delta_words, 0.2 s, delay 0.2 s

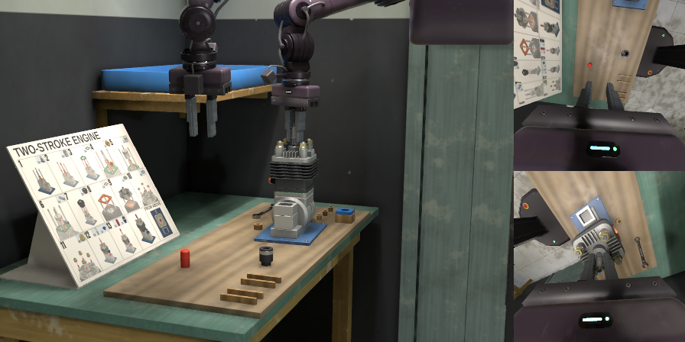R 90 234 1784, 0 100 0, -73 -1 68, 15. L -105 182 1484, 3 99 10, 96 0 -30, 26. Base. Camera 475, 0 17 98, 100 0 0

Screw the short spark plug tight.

R left 1 near 1 cw 49 close 5 L right 0 B500500500
